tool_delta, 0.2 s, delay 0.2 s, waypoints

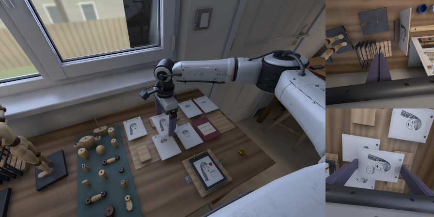R 9 483 398, 1 100 -2, -41 2 91, 123. L -645 361 155, -5 99 9, -89 0 -46, 2. Base. Camera 570, 0 70 71, 100 0 0

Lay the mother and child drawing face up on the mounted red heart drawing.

R465395499498500499497 L505481383499492516498 B499500500
